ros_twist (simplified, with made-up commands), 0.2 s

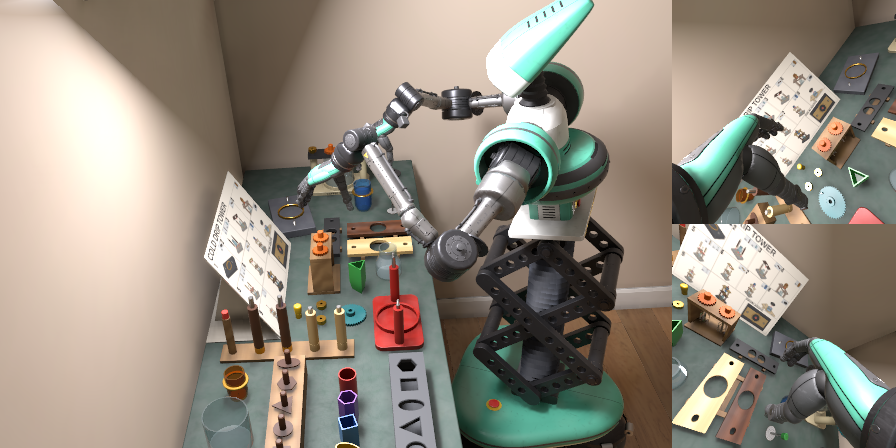R 471 61 251, 0 -1 -100, 94 33 0, 70, tips 15 4 124, 24 89 126, 6 89 125, -10 40 66, -21 39 60. L 471 371 308, 0 0 -100, -100 0 0, 96, tips 15 12 123, 21 -106 124, 4 -106 125, -12 -107 122, -28 -104 102. Base. Camera -214 1724 1226, 37 -75 -54, -91 -40 -8

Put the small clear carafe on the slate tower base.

right_twist: {linear: {x: -0.107, y: 0.160, z: -0.131}, angular: {x: 0.01, y: 0.00, z: 0.68}}
right_gripper: {position: 0.066}
right_thumb: {thumb_x: 0.000, thumb_y: 0.019, thumb_z: -0.001}
right_index: {index_x: -0.002, index_y: -0.013, index_z: 0.000}
right_middle: {middle_x: 0.002, middle_y: 0.000, middle_z: 0.000}
right_ring: {ring_x: 0.000, ring_y: 0.000, ring_z: 0.000}
right_little: {little_x: 0.000, little_y: 0.000, little_z: 0.000}
left_twist: {linear: {x: 0.000, y: 0.000, z: 0.000}, angular: {x: 0.00, y: 0.00, z: 0.00}}
left_gripper: {position: 0.096}
left_thumb: {thumb_x: 0.000, thumb_y: 0.000, thumb_z: 0.000}
left_index: {index_x: 0.000, index_y: 0.000, index_z: 0.000}
left_middle: {middle_x: 0.000, middle_y: 0.000, middle_z: 0.000}
left_ring: {ring_x: 0.000, ring_y: 0.000, ring_z: 0.000}
left_little: {little_x: 0.000, little_y: 0.000, little_z: 0.000}
cmd_vel: {linear: {x: 0.000, y: 0.000}, angular: {z: 0.00}}
